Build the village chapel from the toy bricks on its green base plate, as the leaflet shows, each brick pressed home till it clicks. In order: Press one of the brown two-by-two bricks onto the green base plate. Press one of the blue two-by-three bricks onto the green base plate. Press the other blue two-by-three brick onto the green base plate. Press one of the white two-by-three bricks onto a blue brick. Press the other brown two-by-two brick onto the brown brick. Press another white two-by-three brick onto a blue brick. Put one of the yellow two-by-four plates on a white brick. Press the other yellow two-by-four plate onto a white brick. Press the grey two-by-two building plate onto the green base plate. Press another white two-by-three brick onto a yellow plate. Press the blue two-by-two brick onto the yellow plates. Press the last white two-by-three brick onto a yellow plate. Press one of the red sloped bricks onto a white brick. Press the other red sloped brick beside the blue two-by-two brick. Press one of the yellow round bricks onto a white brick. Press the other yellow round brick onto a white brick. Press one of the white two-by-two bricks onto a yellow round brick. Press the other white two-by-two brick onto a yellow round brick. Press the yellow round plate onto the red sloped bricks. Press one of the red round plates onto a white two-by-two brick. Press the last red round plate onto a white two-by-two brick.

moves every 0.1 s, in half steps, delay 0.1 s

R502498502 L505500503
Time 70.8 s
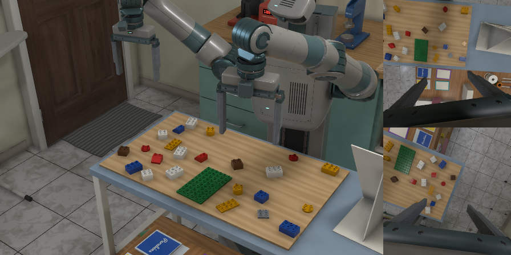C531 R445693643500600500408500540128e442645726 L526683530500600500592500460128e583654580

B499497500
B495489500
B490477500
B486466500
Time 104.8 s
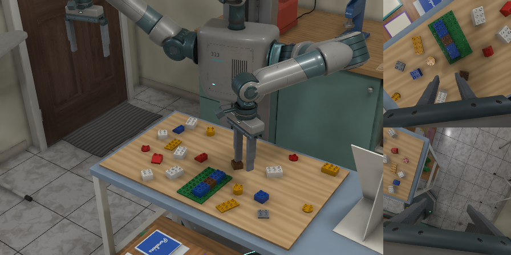C531 R397693695500600500409500540128e394645777 L531743584499600500454500589050e608662614

L610512518500554498500
L595518516500546498500
L573520513500536498500
L542514508502522498500
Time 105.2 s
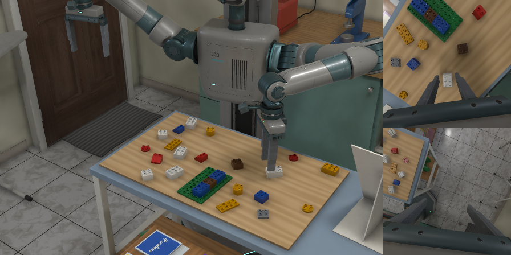C531 R397693695500600500409500540128e394646777 L549745587499600499485501599050e627668618

L517506506
hold
L502498502500500500500
L502498502
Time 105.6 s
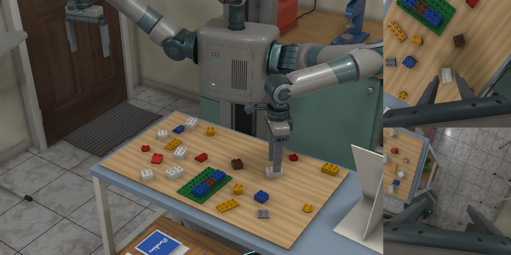C531 R397693695500600500409500540128e394645777 L553747588500600500492500600050e632670619

hold
L500502502
L500516500e493500497
L500530500500502500500
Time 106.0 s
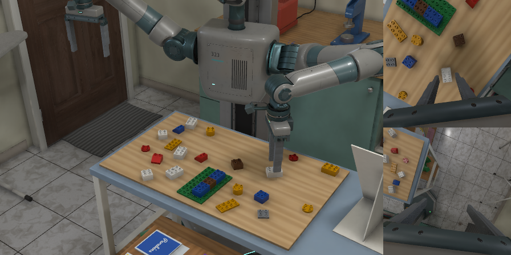C531 R397693695500600500409500540128e394645777 L553747588500600500491500600050e632670619

L500534502
L500528502
L500516502
L502508502
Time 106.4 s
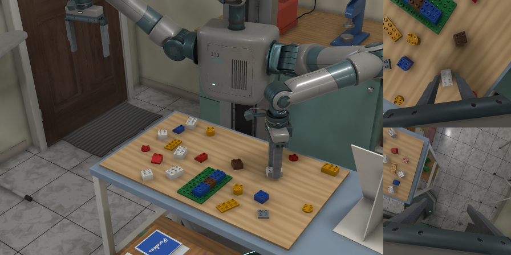C531 R397693695500600500409500540128e394646777 L553753588500600500492500600050e631672618

L502502502
hold
hold
L502498502500500500468
hold
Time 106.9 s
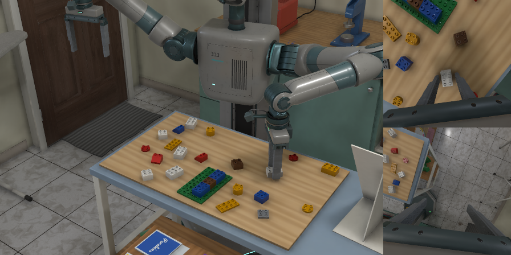C531 R397693695500600500409500540128e394646777 L553754588500600500492500600050e632672618

hold
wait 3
L500484500
L494468501500496500500
L465454495500480500500
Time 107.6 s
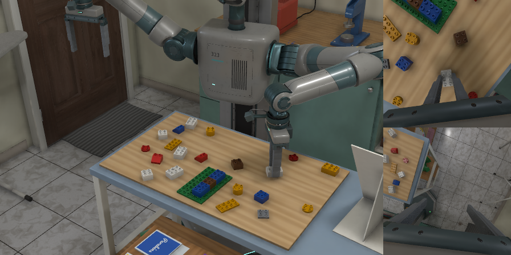C531 R397693695500600500409500540128e394646777 L553753588500600500492500600030e632672618

L432452492500462500500
L403460486500450500500e402456480
L391472486498444500500e390460480
L388482484498444500500e386468481
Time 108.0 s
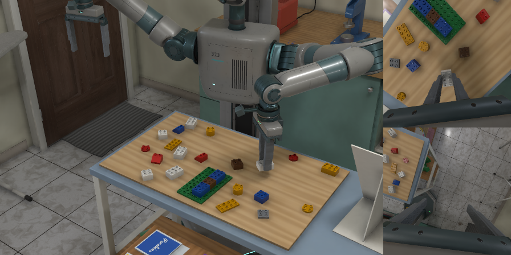C531 R397693695500600500409500540128e394645777 L543745586500600501473499596030e622667616

L388488484498444502500e384476483
L388494484498444502500
L391500486498444502500
L407504487498452500500
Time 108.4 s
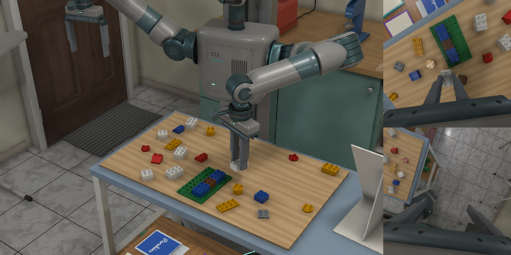C531 R397693695500600500409500540128e394645777 L522743583500600500441500581030e601661613

L428506490498464502500
L459504494498478502500
hold
hold
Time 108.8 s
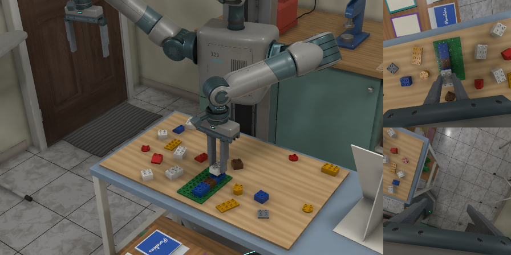C531 R397693695500600500409500540128e394645777 L508744581500600500424500565030e586661612

hold
hold
L502504500
L502508500
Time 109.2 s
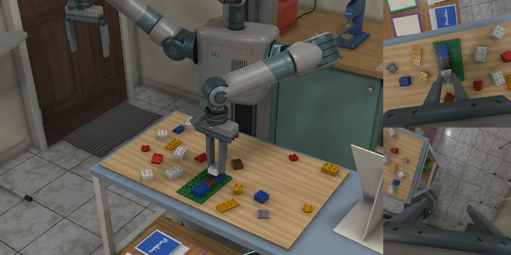C531 R397693695500600500409500540128e394645778 L507744581500600500422500563030e586661612

L502512502
L504510501
L506506499
L508502499
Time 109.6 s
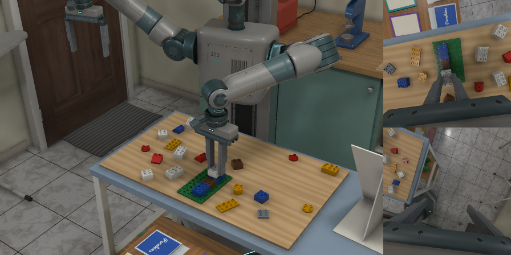C531 R397693695500600500409500540128e394645778 L507746581500600500422500563030e586662611

L506502501
L503500506
L499500506
L497500505
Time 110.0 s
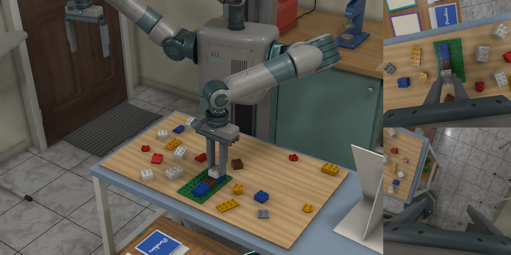C531 R397693695500600500409500540128e394645778 L508747581499600499422500563030e586662611

L496500501
L499500496
L503500495
L508502497
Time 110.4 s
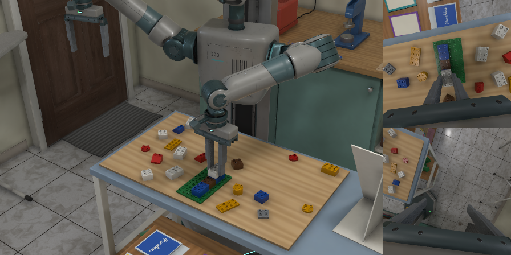C531 R397693695500600500409500540128e394645777 L507747581500600500422500563030e585662611

L508506501500500500500
L504512501
L505520503
L505526503
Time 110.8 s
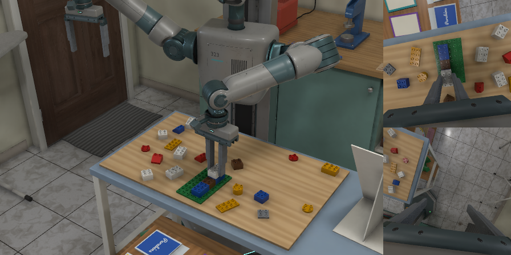C531 R397693695500600500409500540128e394645778 L507747581499600500422500563030e586662611

L505528503
hold
hold
L504512501
L505502503502500500520
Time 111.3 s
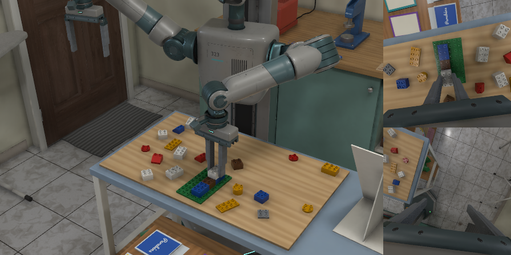C531 R397693695500600500409500540128e394645777 L507747581499600499422500563030e585663611

L505500503
hold
hold
L502490502
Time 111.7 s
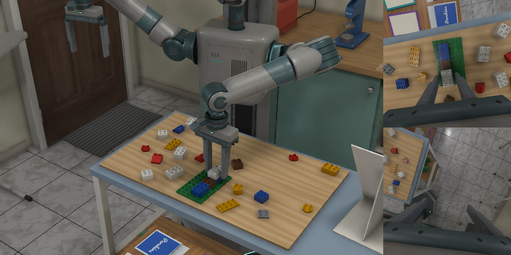C531 R397693695500600500409500540128e394645777 L507748581500600500422500563050e586663611

L502464500e493482509
L507440505500504500500
L531442532500524500500
L560468562500546500500
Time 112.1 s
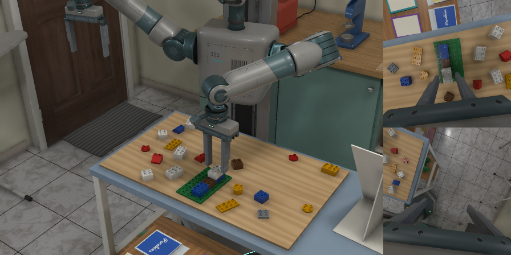C531 R397693695500600500409500540128e394646778 L507743581500600500423500563050e586660612

L579502581500562500500
L579524583500568500500
L563540568500570500500
L544544548502566500500e544526494
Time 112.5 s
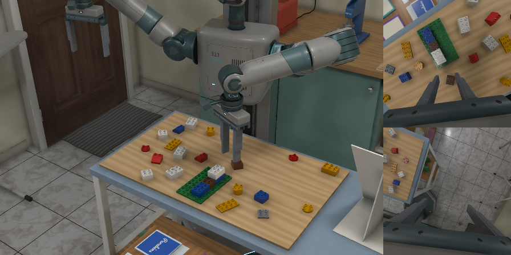C531 R397693695500600500409500540128e394645777 L520742595500600499453500588050e601659614

L524532527502544500500e519520493
L510514511502522500500
L505502503
hold
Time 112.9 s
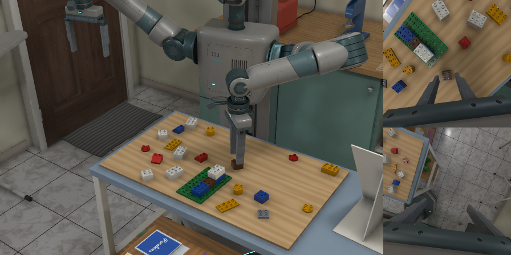C531 R397693695500600500409500540128e394645777 L524747599500600500477500597050e607662614

hold
L502516502
L502532502
L502536502
L502528502
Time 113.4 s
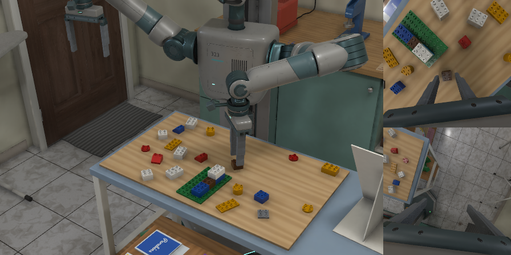C531 R397693695500600500409500540128e394645777 L524749599500600500477500597050e607663613

L500516502
L502508502
hold
hold
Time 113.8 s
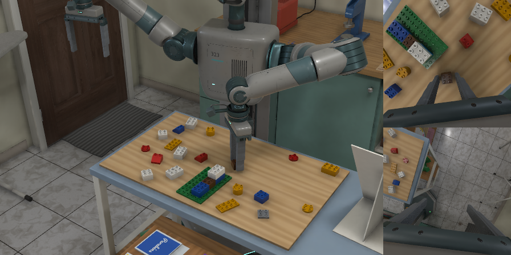C531 R397693695500600500409500540128e394645777 L524753599500600500477500597050e606665612

L502500502500500500468
hold
hold
hold
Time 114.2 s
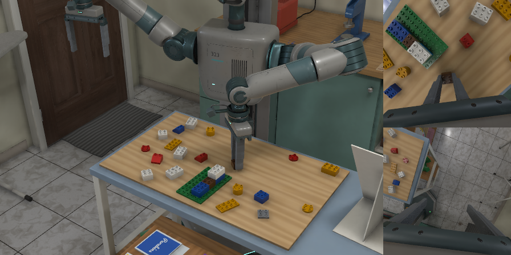C531 R397693695500600500409500540128e394645777 L525754599500600500477500597030e606665612

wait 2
L500482500
L500464498500498500500
L487440484500484500500
L473426470500468500500e465464511
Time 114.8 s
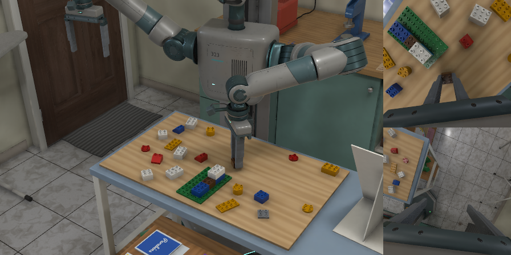C531 R397693695500600500409500540128e394645777 L524752599500600500477500597030e606664612

L454428450500458500500e443466509
L442440438498456500500e426474503
L435458427498456500500e415490497
L432470423498454500500
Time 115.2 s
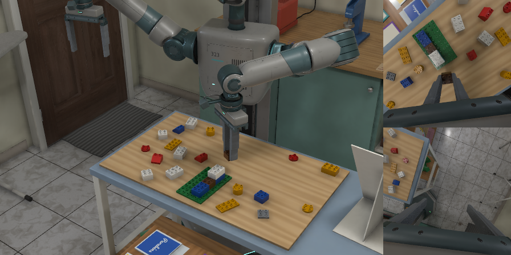C531 R397693695500600500409500540128e394645777 L517739591500600501455499589030e598659614

L430482421498454500500
L432494425498456500500
L451514443498462500500
L473530466498470500500
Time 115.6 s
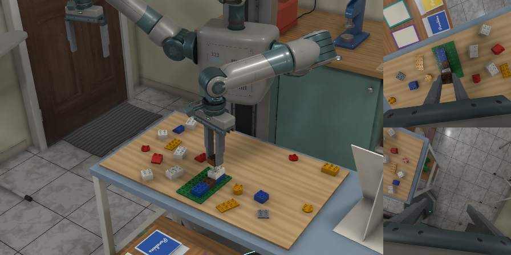C531 R397693695500600500409500540128e394645777 L504735577500600501432499573030e581660613

L492526485
L499514496498492502500
hold
hold
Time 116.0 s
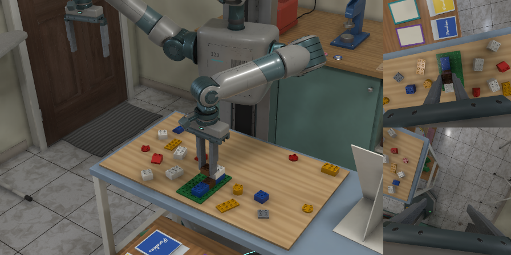C531 R397693695500600500409500540128e394645778 L500739572500600500423500563030e576663611

hold
L502516502
L503534504
L505536503
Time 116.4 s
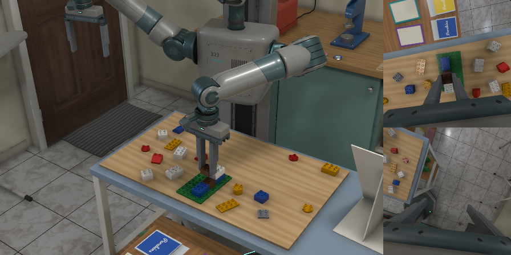C531 R397693695500600500409500540128e394645778 L500740572500600500422500563030e576663611

L505526503
L505514503
L505510503
L503506504
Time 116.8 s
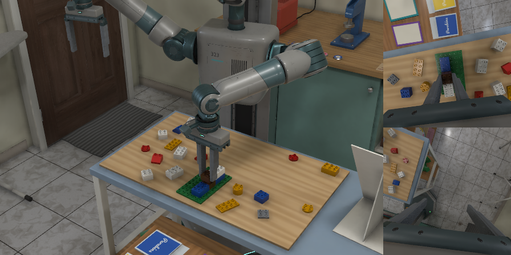C531 R397693695500600500409500540128e394645778 L500746573500600500422499563030e577665610

L501502506
L503502506
L505502503
L508502501
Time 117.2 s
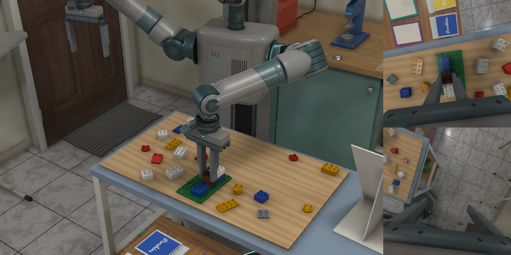C531 R397693695500600500409500540128e394645778 L500746573500600500422500563030e577665610

L508504499
L506504499
L502506500
L500516500
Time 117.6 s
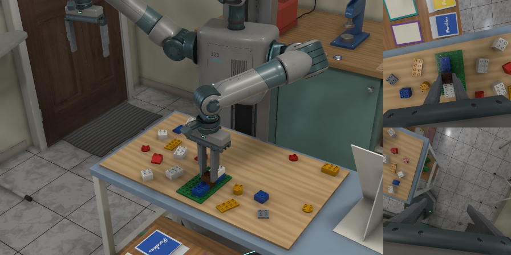C531 R397693695500600500409500540128e394645778 L501747573499600500422499563030e577666610

L500524500e488508498
L500526500
hold
hold
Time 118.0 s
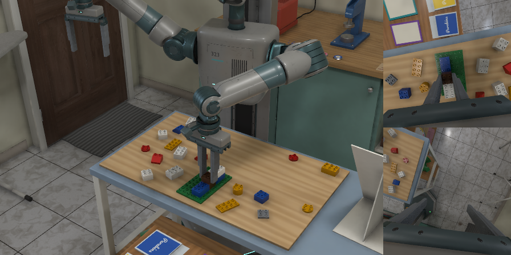C531 R397693695500600500409500540128e394645777 L501747573499600500422499563030e577666610

hold
L502510500
L502502500500500498520
L502500500
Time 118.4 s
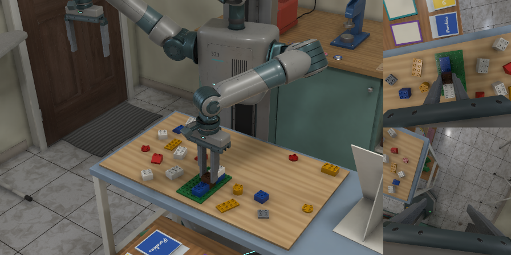C531 R397693695500600500409500540128e394645777 L501747573499600501422499563033e576666610

hold
hold
L503488504
L502464502
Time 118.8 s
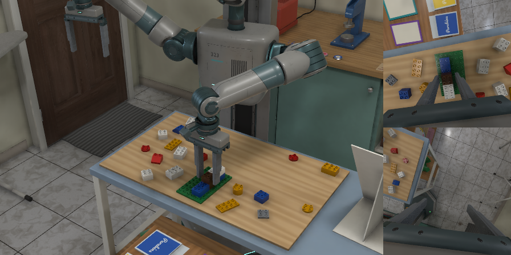C531 R397693695500600500409500540128e394646778 L501747573500600500422500563050e576666610

L497440505500502502500
L471442521500506502500
L441464541500512500500
L419490554498516498500
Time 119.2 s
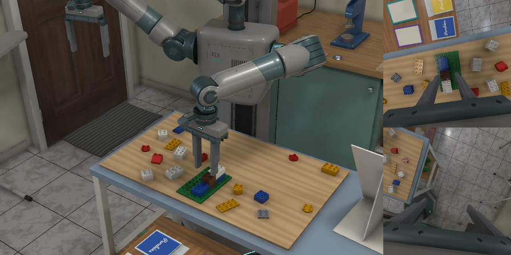C531 R397693695500600500409500540128e394646778 L499740574499600500423499564050e576662612

L413506557498518498500
L415520555500518500500
L423530552500518502500e429514511
L437538542500516502500e440520507
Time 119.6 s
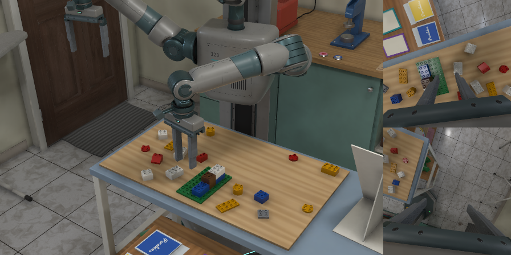C531 R397693695500600500409500540128e394645777 L482741585501600500431501573050e563662614

L456538531500512502500
L478526517500508500500
hold
hold
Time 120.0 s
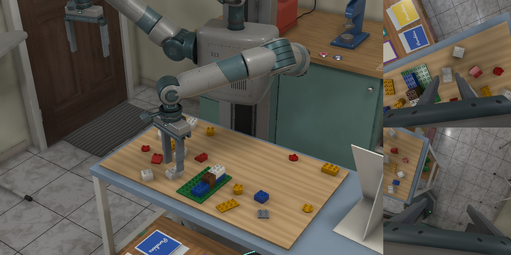C531 R397693695500600500409500540128e394645777 L474747590501600500437501577050e555665615

L502498502500500502500
hold
L502502502
L502514502
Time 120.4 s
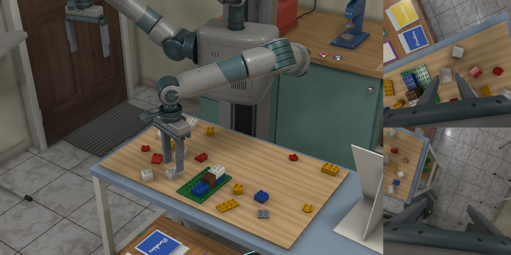C531 R397693695500600500409500540128e394645777 L474747590500600500437500578050e555665615

L502528500
L502532500
L502528500
L502518502
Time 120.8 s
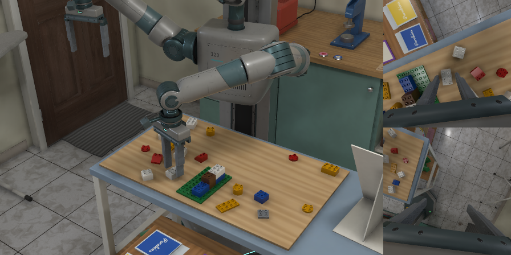C531 R397693695500600500409500540128e394645777 L474751590500600500437500578050e554668614

hold
hold
hold
L504500501500500500468
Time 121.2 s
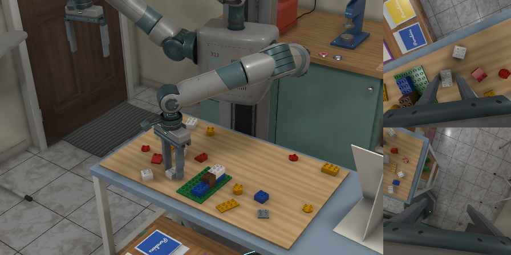C531 R397693695500600500409500540128e394645777 L474753590500600500437500578050e554669613

hold
L502498502
hold
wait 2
L502474500
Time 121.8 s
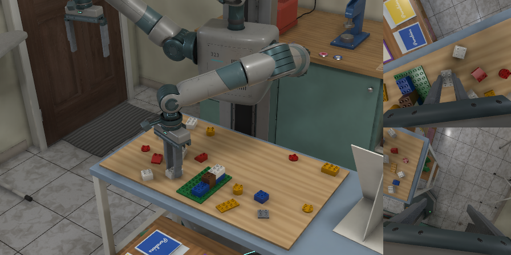C531 R397693695500600500409500540128e394645777 L474754590500600500437500578030e554669613

L506448497
L521430479500494500500
L538430458500486500500
L555446437500482500500
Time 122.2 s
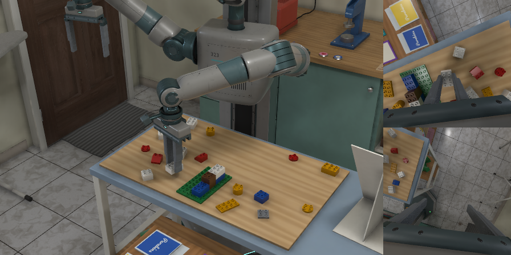C531 R397693695500600500409500540128e394645777 L474748589500600500437500577030e555666614

L564464426500482500500
L569480419500482500500
L569488419500482500500e527510488
L560498430498484500500
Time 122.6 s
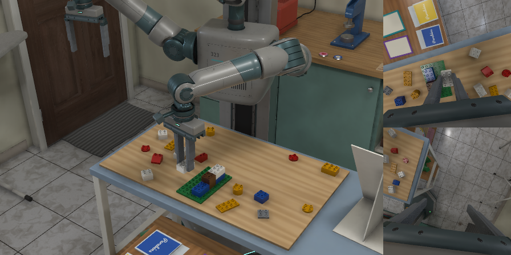C531 R397693695500600500409500540128e394645777 L485739576500600500428500569030e562665613

L547504447498488500500
L528504470
L514502488
hold
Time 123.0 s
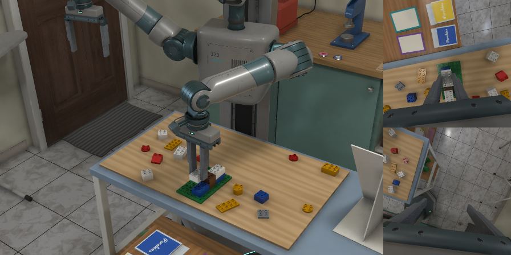C531 R397693695500600500409500540128e394645778 L494739565500600500423500563030e566667611

hold
hold
L502516502
L502534502
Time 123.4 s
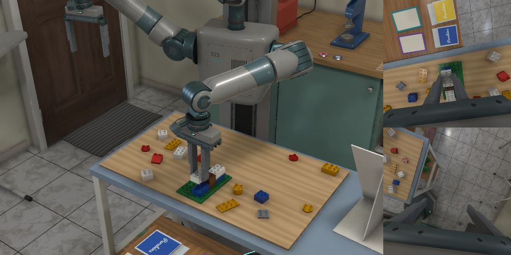C531 R397693695500600500409500540128e394645778 L494739565500600500423500563030e566667611

L504538501
L504526501
L505514503
L505508503
